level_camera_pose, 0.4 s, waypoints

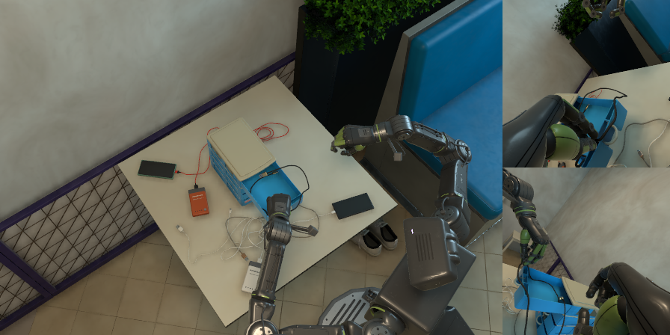R 252 1478 916, -58 81 -4, -81 -58 -7, 8, tips 18 31 106, 18 64 107, 6 43 74, -10 40 66, -21 39 59. L 68 1567 750, -2 96 27, -9 27 -96, 0, tips 14 -40 126, 24 -50 125, 6 -51 127, -10 -41 57, -22 -41 51. Base. Camera 1812, -2 86 50, 100 2 0
R563870479442581496419442493008t500500500i500500500m500500500r500500500l500500500 L517892437498596527491527404000t500500500i500500500m500500500r500500500l500500500 B500500500

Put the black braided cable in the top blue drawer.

R563869479442581496419442493008l500500499 L510894450497599517493516402000t503483494i498506497m499508496r500499499
